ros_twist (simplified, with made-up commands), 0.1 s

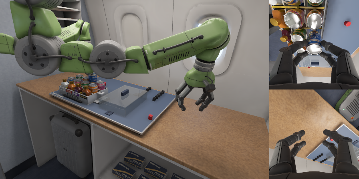R 407 -541 172, 14 10 -98, -58 81 0, 50, tips 18 -33 147, 18 33 146, -18 33 146, -18 -33 147. L 490 64 161, 0 -25 -97, 100 1 -1, 34, tips 19 25 146, 18 -25 146, -18 -24 146, -18 24 146. Base. Camera -151 -629 435, 79 48 -38, 54 -84 5

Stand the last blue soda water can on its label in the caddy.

right_twist: {linear: {x: 0.000, y: 0.000, z: 0.000}, angular: {x: 0.00, y: 0.00, z: 0.00}}
right_gripper: {position: 0.050}
right_thumb: {thumb_x: 0.000, thumb_y: 0.000, thumb_z: 0.000}
right_index: {index_x: 0.000, index_y: 0.000, index_z: 0.000}
right_middle: {middle_x: 0.000, middle_y: 0.000, middle_z: 0.000}
right_ring: {ring_x: 0.000, ring_y: 0.000, ring_z: 0.000}
left_twist: {linear: {x: 0.000, y: 0.003, z: -0.087}, angular: {x: 0.00, y: 0.00, z: 0.00}}
left_gripper: {position: 0.019}
left_thumb: {thumb_x: 0.000, thumb_y: 0.000, thumb_z: 0.000}
left_index: {index_x: 0.000, index_y: 0.000, index_z: 0.000}
left_middle: {middle_x: 0.000, middle_y: 0.000, middle_z: 0.000}
left_ring: {ring_x: 0.000, ring_y: 0.000, ring_z: 0.000}
cmd_vel: {linear: {x: 0.000, y: 0.000}, angular: {z: 0.00}}
